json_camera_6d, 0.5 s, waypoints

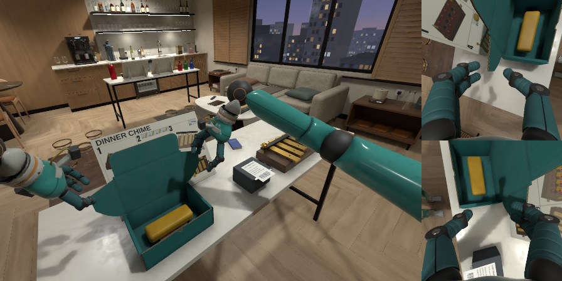R -25 58 616, -45 81 37, -52 -58 63, 68, tips 0 -43 145, 12 42 147, -12 42 146. L -313 129 475, 14 48 87, 70 57 -43, 40, tips 0 29 146, 12 -28 146, -12 -28 147. Base. Camera 1366, -4 -87 -49
{"right": {"position": [-0.025, 0.058, 0.616], "rotation": [-0.724, -0.091, -0.684, -0.521, -0.579, 0.627], "gripper": 0.068, "thumb": [0.000, -0.043, 0.145], "index": [0.012, 0.042, 0.147], "middle": [-0.012, 0.042, 0.146]}, "left": {"position": [-0.313, 0.129, 0.475], "rotation": [0.701, -0.665, 0.258, 0.701, 0.573, -0.425], "gripper": 0.040, "thumb": [0.000, 0.029, 0.146], "index": [0.012, -0.028, 0.146], "middle": [-0.012, -0.028, 0.147]}, "base": [0.000, 0.000, 0.000]}

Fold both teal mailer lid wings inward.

{"right": {"position": [-0.036, 0.015, 0.658], "rotation": [-0.731, -0.075, -0.678, -0.471, -0.663, 0.582], "gripper": 0.068, "thumb": [0.000, -0.044, 0.145], "index": [0.012, 0.041, 0.146], "middle": [-0.012, 0.042, 0.146]}, "left": {"position": [-0.312, 0.130, 0.476], "rotation": [0.702, -0.664, 0.260, 0.700, 0.572, -0.429], "gripper": 0.039, "thumb": [0.000, 0.029, 0.146], "index": [0.012, -0.028, 0.147], "middle": [-0.012, -0.028, 0.147]}, "base": [0.000, 0.000, 0.000]}
